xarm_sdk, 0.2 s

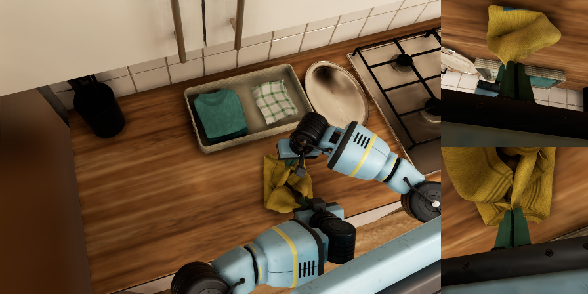R 646 -45 973, 1 7 -100, 22 97 7, 3. L 502 -16 1047, 63 -9 -77, 14 99 0, 2. Base. Camera 325 279 1944, 40 -13 -91, -29 -96 1
right.set_servo_cartesian([646.2, -44.9, 972.6, 176.0, 0.0, 167.6])
right.set_gripper_position(20)
left.set_servo_cartesian([502.2, -16.4, 1047.4, -179.8, 39.6, 172.2])
left.set_gripper_position(18)
base.move(0.0, 0.0, 0.0)

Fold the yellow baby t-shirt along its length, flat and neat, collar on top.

right.set_servo_cartesian([645.3, -44.5, 975.2, 176.0, -0.1, 167.5])
right.set_gripper_position(0)
left.set_servo_cartesian([502.2, -16.4, 1047.5, -179.8, 39.6, 172.3])
left.set_gripper_position(0)
base.move(0.3, 0.0, 0.0)
